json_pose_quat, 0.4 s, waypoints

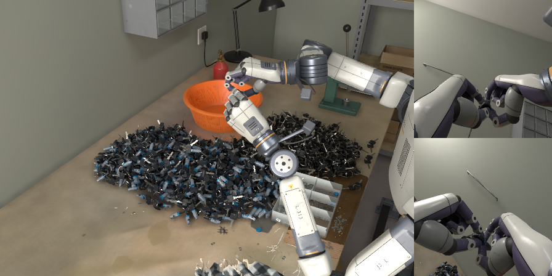R 592 16 420, 71 2 -70, 67 27 69, 0, tips 17 36 106, 18 57 108, 7 45 63, -10 43 56, -22 42 51. L 573 37 428, 54 -84 10, -49 -41 -77, 0, tips 15 -39 123, 16 -53 125, 6 -45 63, -10 -43 56, -22 -42 50. Base. Camera 415 992 908, 20 -82 -54, -97 -24 1
{"right": {"position": [0.592, 0.016, 0.420], "rotation": [0.302, 0.553, 0.738, 0.240], "gripper": 0.000, "thumb": [0.017, 0.036, 0.106], "index": [0.018, 0.057, 0.108], "middle": [0.007, 0.045, 0.063], "ring": [-0.010, 0.043, 0.056], "little": [-0.022, 0.042, 0.051]}, "left": {"position": [0.573, 0.037, 0.428], "rotation": [0.044, 0.396, -0.540, 0.741], "gripper": 0.000, "thumb": [0.015, -0.039, 0.123], "index": [0.016, -0.053, 0.125], "middle": [0.006, -0.045, 0.063], "ring": [-0.010, -0.043, 0.056], "little": [-0.022, -0.042, 0.050]}, "base": [0.000, 0.000, 0.000]}

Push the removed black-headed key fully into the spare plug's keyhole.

{"right": {"position": [0.588, 0.021, 0.420], "rotation": [0.300, 0.551, 0.741, 0.238], "thumb": [0.024, 0.051, 0.099], "index": [0.022, 0.043, 0.098], "middle": [0.007, 0.044, 0.064], "ring": [-0.010, 0.042, 0.056], "little": [-0.021, 0.041, 0.052]}, "left": {"position": [0.571, 0.041, 0.427], "rotation": [0.044, 0.396, -0.539, 0.742], "thumb": [0.022, -0.064, 0.112], "index": [0.021, -0.026, 0.111], "ring": [-0.011, -0.043, 0.056]}}
